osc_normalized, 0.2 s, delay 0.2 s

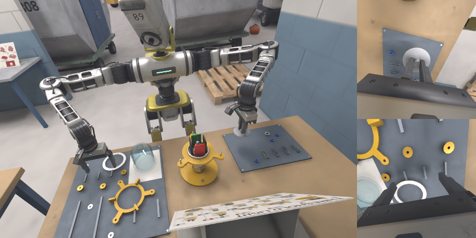R 395 -358 51, 9 1 -100, 0 -100 -1, 110. L 389 301 120, 0 0 -100, -100 -1 0, 16. Base. Camera 928 -24 676, -78 6 -63, 16 98 -10

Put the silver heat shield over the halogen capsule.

[0.000, 0.000, 0.000, 0.000, 0.000, 0.000, -1.00, 0.075, -0.215, 0.170, 0.000, 0.000, 0.000, 1.00, 0.000, 0.000, 0.000]
